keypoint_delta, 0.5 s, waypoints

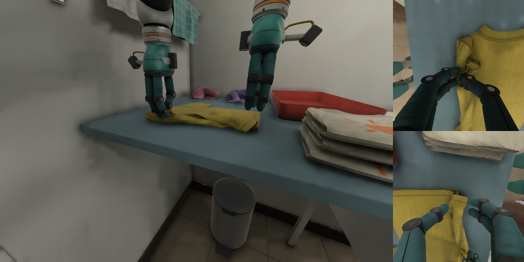R 128 53 292, -4 100 -8, -36 -9 -93, 36, tips 0 -27 145, 12 26 147, -12 26 146. L -85 87 342, 0 100 1, 35 -1 94, 0, tips 0 7 146, 12 -4 148, -12 -5 146. Base. Head 17 23. Camera 122, 0 39 92, 100 0 0

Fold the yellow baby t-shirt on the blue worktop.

R500500500498500496502500504t500500500i500500500m500500500 L498504497501499499501499500t500468479i500527484m500523486
